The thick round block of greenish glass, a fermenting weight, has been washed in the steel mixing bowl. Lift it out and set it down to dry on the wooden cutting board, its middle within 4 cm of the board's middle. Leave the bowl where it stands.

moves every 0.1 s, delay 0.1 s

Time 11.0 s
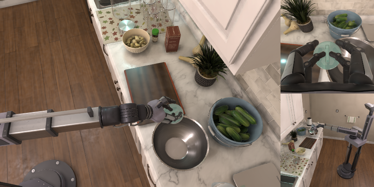C560 R537705355578553532538500407043t518470647i518530646m482512644r482488644e463672333

R481502556500499501500
R482505556499499503500
R483509555498500505500
R484514554497500507500
R484517553497500509500
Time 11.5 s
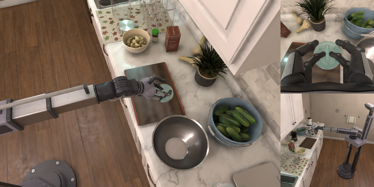C560 R528708384576558531538500407043t518470647i518530646m482512644r482488644e458672359

R487518546496500511500
R489517539496500511500
R492514530496499510500
R494510521497499507500
R497505511
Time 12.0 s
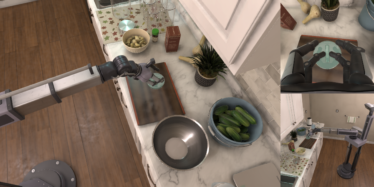C560 R522717404564572527538500408043t518470647i518530646m482512644r482488644e460672378

R498503503500500501500
R500501499
R500500499500500501500
hold
R500504500e500504501
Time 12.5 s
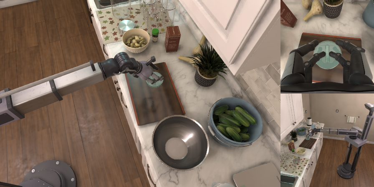C560 R522718406563573526538500408043t518470647i518530646m482512644r482488644e461673379

R500511500e499512501
R500519500e500519501
R499526500e501522501
R499529500e502523502
R500528499e502524501
